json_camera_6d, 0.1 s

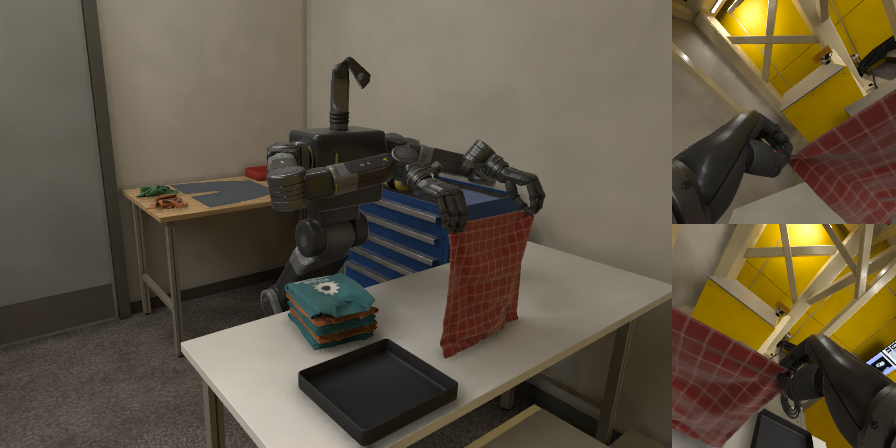R 288 9 1198, 25 96 -8, 54 -21 -82, 0, tips 15 46 121, 21 56 126, 4 54 124, -13 50 122, -28 52 109. L 527 -36 1366, 29 96 -6, -61 23 76, 0, tips 16 -46 121, 21 -54 124, 4 -55 124, -12 -51 121, -28 -53 109. Base. Camera 1482, 2 -96 -29
{"right": {"position": [0.288, 0.009, 1.198], "rotation": [0.806, -0.160, 0.570, 0.537, -0.210, -0.817], "gripper": 0.000, "thumb": [0.015, 0.046, 0.121], "index": [0.021, 0.056, 0.126], "middle": [0.004, 0.054, 0.124], "ring": [-0.013, 0.050, 0.122], "little": [-0.028, 0.052, 0.109]}, "left": {"position": [0.527, -0.036, 1.366], "rotation": [-0.738, 0.184, -0.649, -0.610, 0.231, 0.758], "gripper": 0.000, "thumb": [0.016, -0.046, 0.121], "index": [0.021, -0.054, 0.124], "middle": [0.004, -0.055, 0.124], "ring": [-0.012, -0.051, 0.121], "little": [-0.028, -0.053, 0.109]}, "base": [0.000, 0.000, 0.000]}

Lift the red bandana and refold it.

{"right": {"position": [0.277, 0.013, 1.214], "rotation": [0.806, -0.159, 0.570, 0.542, -0.191, -0.819], "gripper": 0.000, "thumb": [0.017, 0.054, 0.118], "index": [0.021, 0.047, 0.123], "middle": [0.004, 0.052, 0.123], "ring": [-0.013, 0.050, 0.122], "little": [-0.028, 0.052, 0.109]}, "left": {"position": [0.516, -0.032, 1.382], "rotation": [-0.738, 0.186, -0.649, -0.615, 0.210, 0.760], "gripper": 0.000, "thumb": [0.017, -0.055, 0.117], "index": [0.020, -0.046, 0.121], "middle": [0.004, -0.052, 0.123], "ring": [-0.012, -0.051, 0.121], "little": [-0.028, -0.053, 0.109]}, "base": [0.000, 0.000, 0.000]}
